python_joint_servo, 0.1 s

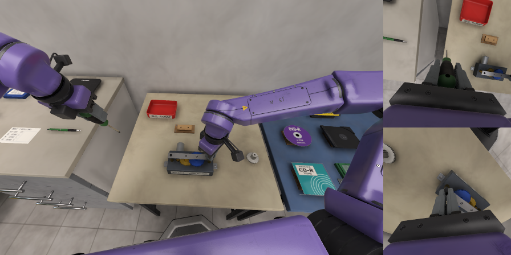R joints 130 41 57 131 88 81 -164, 354 -116 99, -1 0 -100, -62 78 0, 8. L joints 153 60 51 119 83 94 11, 460 235 254, 31 -7 -95, -20 -98 0, 35. Torso joints 666. Base. Head -8 52. Camera 124 -11 575, 61 -9 -79, -15 -99 0
right.servo_j([2.277, 0.711, 0.989, 2.289, 1.535, 1.409, -2.868])
right.gripper.move(0.008)
left.servo_j([2.667, 1.050, 0.886, 2.084, 1.451, 1.641, 0.190])
left.gripper.move(0.035)
torso.move(0.666)
base.move(0.000, 0.000, 0.000)
head.move(-0.146, 0.908)

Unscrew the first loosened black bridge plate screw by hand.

right.servo_j([2.277, 0.713, 0.992, 2.291, 1.526, 1.411, -2.554])
right.gripper.move(0.016)
left.gripper.move(0.025)
